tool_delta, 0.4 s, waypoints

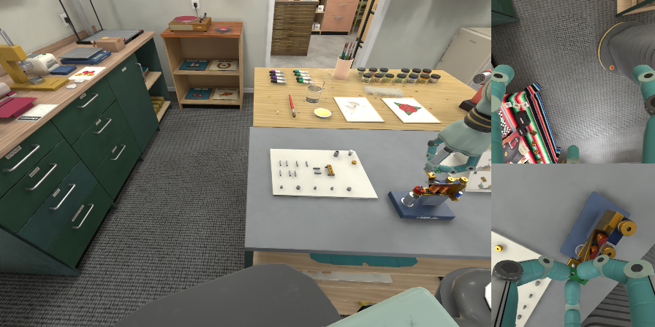R 518 417 396, 0 100 5, -6 5 -100, 11, tips 0 -13 132, 12 7 133, -13 7 133. L -519 167 78, 0 100 0, 95 0 31, 142, tips 0 82 147, 71 -41 147, -71 -41 147. Base. Head -18 45. Camera 565, 0 71 71, 100 0 0

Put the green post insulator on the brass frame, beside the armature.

R500501512500500500489t500503498i495498497m505498497 L500500500500500500500 B500500500 E501500
